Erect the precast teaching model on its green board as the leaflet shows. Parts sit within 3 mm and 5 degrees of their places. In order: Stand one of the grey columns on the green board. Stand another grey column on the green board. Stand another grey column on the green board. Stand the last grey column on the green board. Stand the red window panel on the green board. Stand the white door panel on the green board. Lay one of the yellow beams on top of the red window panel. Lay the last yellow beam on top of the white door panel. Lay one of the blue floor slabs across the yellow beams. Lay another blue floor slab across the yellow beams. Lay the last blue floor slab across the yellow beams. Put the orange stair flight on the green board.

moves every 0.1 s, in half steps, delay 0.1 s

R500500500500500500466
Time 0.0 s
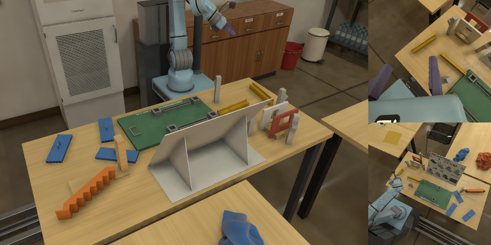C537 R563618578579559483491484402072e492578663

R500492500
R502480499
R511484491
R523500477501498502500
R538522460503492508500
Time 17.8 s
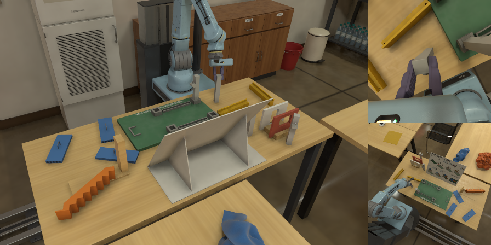C537 R546666561508590457402500482021e503574641

R500478500
hold
hold
hold
R498484497500502500500
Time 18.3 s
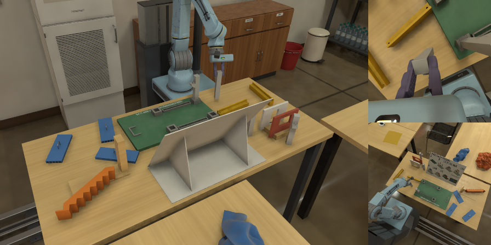C537 R546662561508590457402500482021e503574642

R492470491500504500500
R474472474500510500500
R457482456500520500500
R446488447500528500500
R441492448500534500500
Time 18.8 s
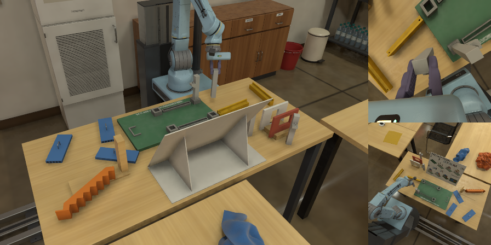C537 R539657554503590456400500493021e502574642

R438492450500536500500
R436494454500538500500
R434494457498538501500
R433494460498536501500
R430492462500536500500
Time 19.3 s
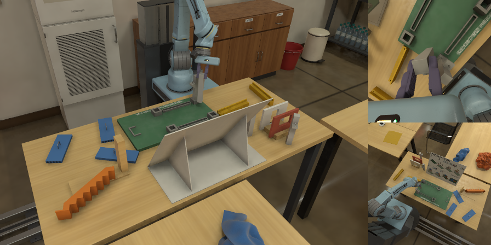C537 R522655541488590458404500527021e504574634

R430492467500536500500
R427494474498536501500
R425494477498536501500
R426492482500536500500
R425492485500538500500
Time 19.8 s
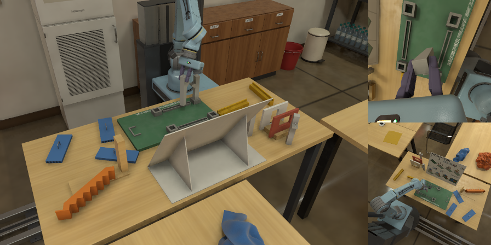C537 R500653532473590465421500561021e503575625

R424494490500536500500
R423494493500536500500
R421496497498534501500
R422498498498528501500
R442508500500518500500
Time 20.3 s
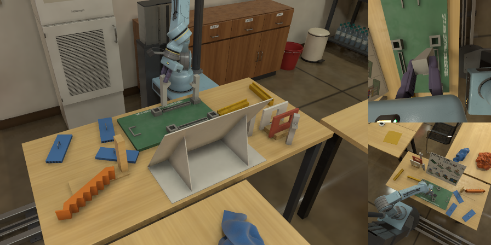C537 R480652530464590474442500582021e501575621

R468518499500508500500
R487524499
R496522501
R501514502
hold
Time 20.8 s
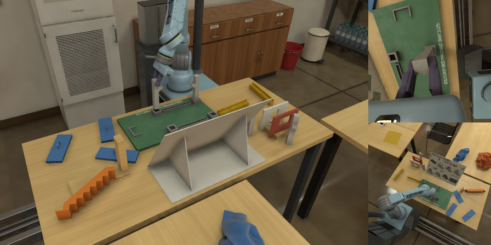C537 R474658530462590477447500585021e500576617

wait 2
R500502500500502500500
R500506500500504500500
R500510500
R503510501500502500500
R501510502
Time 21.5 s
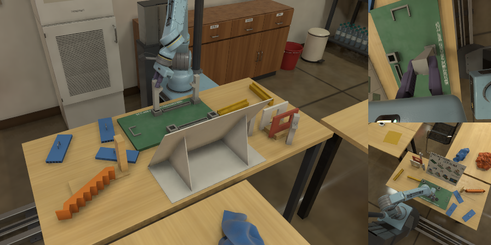C537 R474659530462590477449500586021e500576615

R500512500
R500518500
R500522500
R500520500
R500514500e491502494
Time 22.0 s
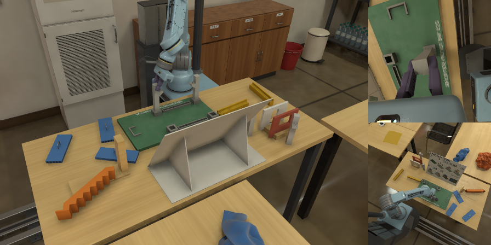C537 R474663530462590478449500586021e500577614

R500508500
R500502500
hold
hold
R500500500500500500515
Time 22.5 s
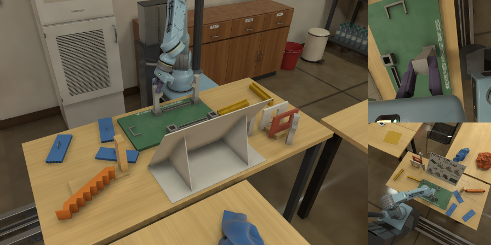C537 R474665530462590477449500586021e499577613

R500500500500500500512
hold
hold
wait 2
R499500503
R500496507
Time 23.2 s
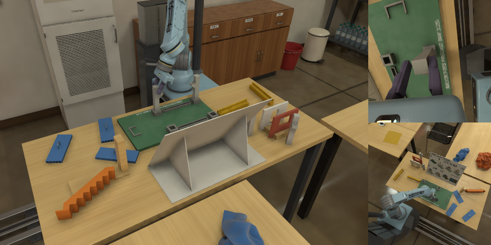C537 R474665530462590477449500586033e499577613

R507482510
R514466510
R518456510
R523456509
R537468502500494500500
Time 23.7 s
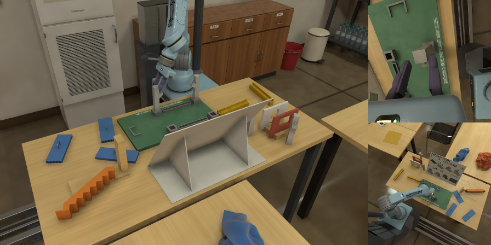C537 R477658533462590477449500586033e500576620

R551482490500488500500
R566494480500478500500
R576500474498468501505
R581502470498464501500
R583502469498462501500
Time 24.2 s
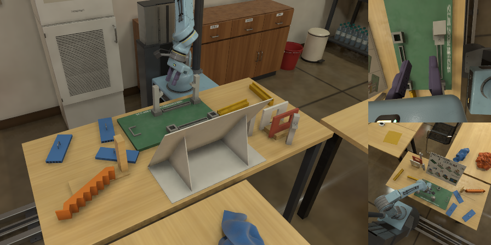C537 R494654529467589470433500574038e503576619

R580504469498462501500
R581504470498464501500
R581504470498464501500
R582502472498462501500
R582504472498462501500
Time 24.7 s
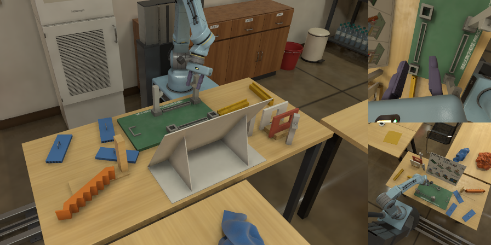C537 R514655522477588460414500550038e505576615

R582502472497462499500
R582504472497462499500
R581502470498462501500
R582504472500464500500
R584502471497462499500
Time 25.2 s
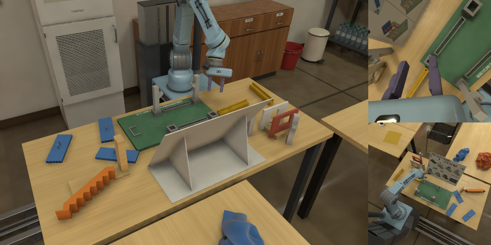C537 R537656514492588453401500517038e508579607

R582502472497462499500
R581504473497464499500
R584504471497462499500
R582504472500464500500
R575508472500472500500
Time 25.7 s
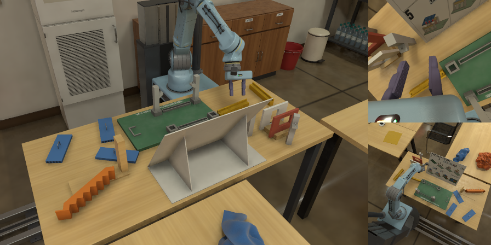C537 R562657506511587451402500478038e512584593

R566514473499480498500
R542520477499488498500
R517522482
R506514491
hold
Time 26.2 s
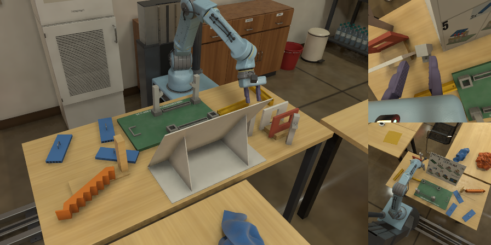C537 R574661500517587453406500466038e516589585

hold
hold
R500512493
R500524486498502501500
R503528483
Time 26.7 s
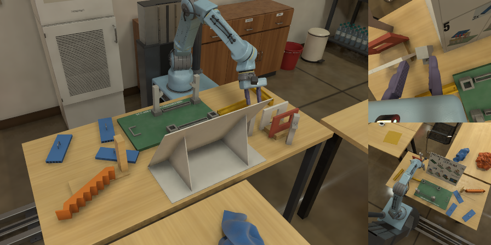C537 R574663500517586453406501466038e516590584

R506526487500500500493
R505522489
R506516494
R506508498
hold
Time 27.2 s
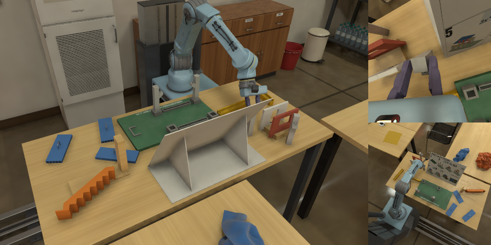C537 R575669497517586453406500467031e518593580

hold
R499498498500500500481
hold
R500500500
hold
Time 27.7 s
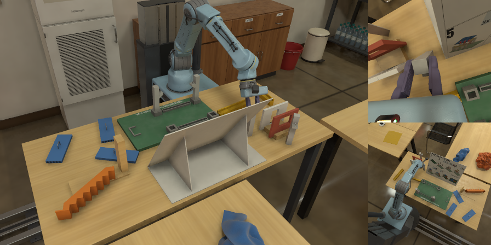C537 R575669496517586453406500467022e519593580

R500498500
R500490500
R500480500
R500470500
R500468500
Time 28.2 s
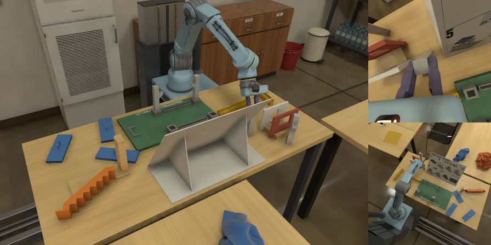C537 R575667496517586453406500467021e518593580

R500478500
hold
hold
hold
R500474500500502500500
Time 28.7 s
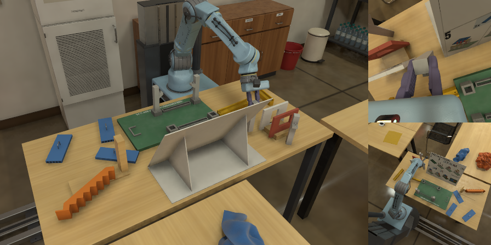C537 R575663496517586453406500467021e518592582

R498448501500506500500
R491436501500514500500
R478444500500522500500
R456460498500530500500
R435472500500534500500
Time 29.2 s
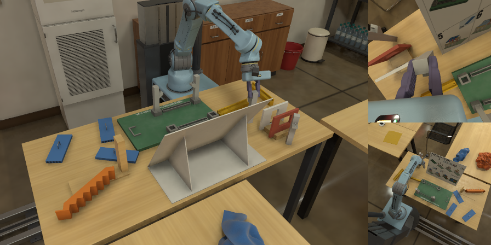C537 R572650496511587451402500479021e518589585

R425486499500536500500
R422492501500538500500
R420498502500538500500
R420500502500536500500
R419506501500536500500
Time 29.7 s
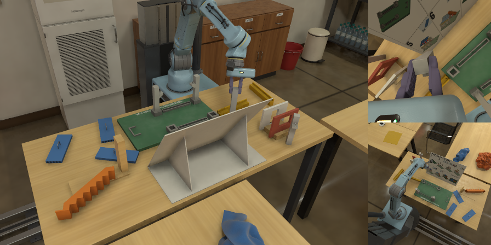C537 R551647496494587450401500513021e515586591

R422506501500538500500
R423506503501538502500
R423504503501536502500
R422506501500538500500
R423506503500538500500
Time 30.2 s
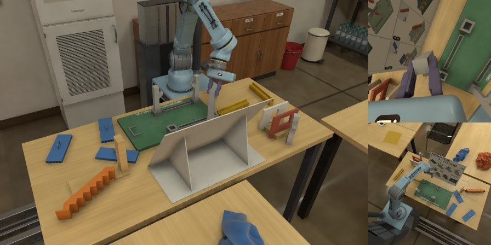C537 R530649496477587456411500546021e512584594

R423506503500536500500
R421506504500536500500
R421506504501538502500
R423506503501538502500
R421508504500534500500
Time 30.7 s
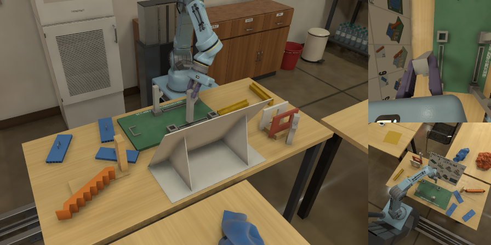C537 R509651497463587467433499574021e510585592

R421510504498530501500
R440516504498520501500
R465524501500510500500
R484526501
R496524501
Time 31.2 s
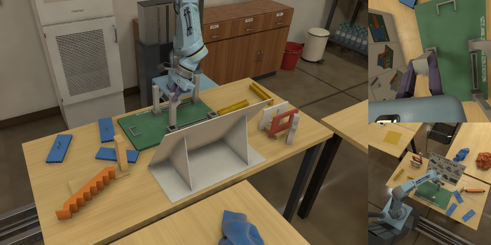C537 R493655498457587475449499586021e507586589

R501514502
hold
hold
R502504499
R502510499
R502512499501500502500
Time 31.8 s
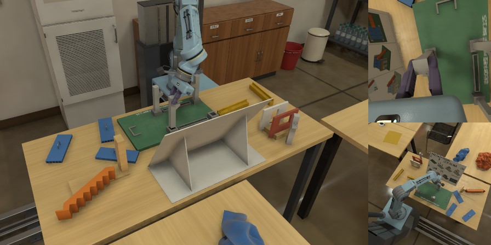C537 R493658498457587475448499586021e507586588

R500512500
R501518502
R501524502
R500522500
R499516498
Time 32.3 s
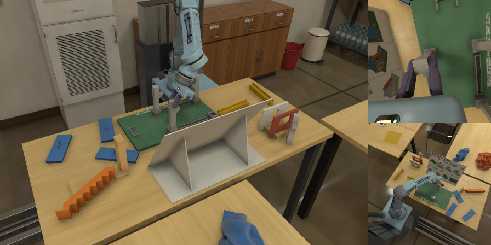C537 R493663498456586475449499586021e508587587

R500508500
hold
hold
R500500500
R500500500500500500515
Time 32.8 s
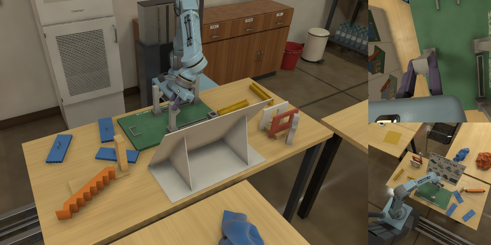C537 R493665498456586475449499586021e508588586

R500500500500500500511
hold
hold
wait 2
R499500503
R499496506
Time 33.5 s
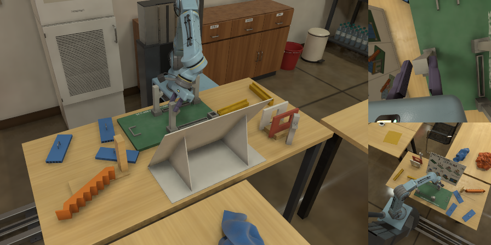C537 R493665498456586475449499586033e508588586

R504486507
R513474508
R519460511
R519452511
R514456507
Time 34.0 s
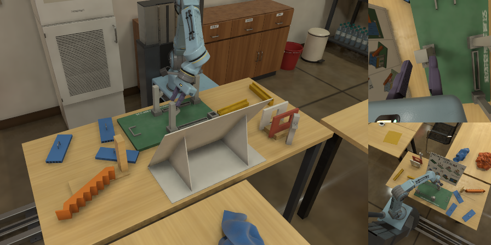C537 R496658500456586475448499586033e508586589

R507466503
R501482502
hold
hold
R500500500 B500501500
B500509500
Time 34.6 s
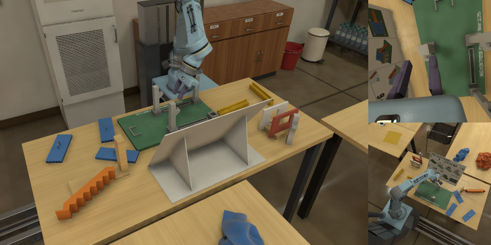C537 R497653501456586475448499586033e508585592

B500524500
B500539500
B500546501
B500542501
R500500500 B500531500
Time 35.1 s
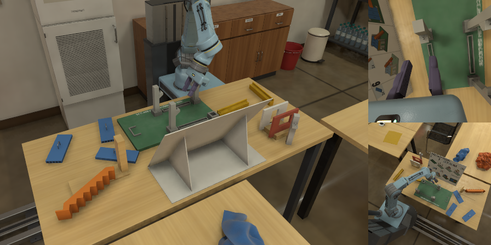C537 R512652509456586475448499586033e525585602

B500514500
hold
hold
hold
hold
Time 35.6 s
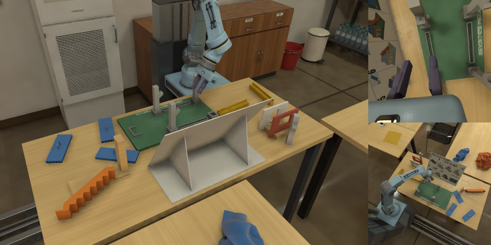C537 R517653512456586475448499586033e528585603

hold
R503486501500500500506
R509474499
R530478495500496500500
R557492489500490500500
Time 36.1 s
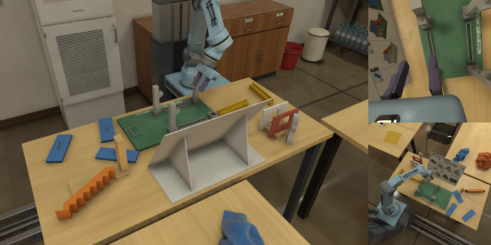C537 R518649512456586475448499585038e528584604

R584504483498482501500
R600508477497478502500
R607512477499474503500
R607512477498474501500
R609512476498472501500
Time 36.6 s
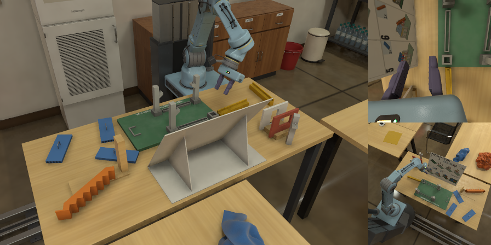C537 R543651507461586466433498574039e535587601

R609512476498472501500
R607512477498474501500
R608512479497474502500
R610512478497472502500
R612512477497472499500
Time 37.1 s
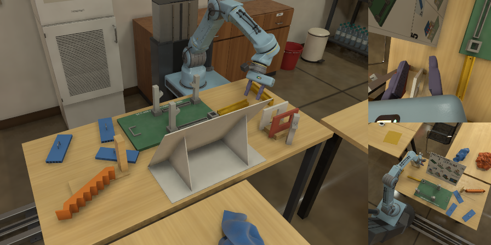C537 R573654501469584456416499555039e546593594

R609512476497472499500
R609512476497472499500
R609512476497474499500
R607512477498474501500
R593516477498480501500
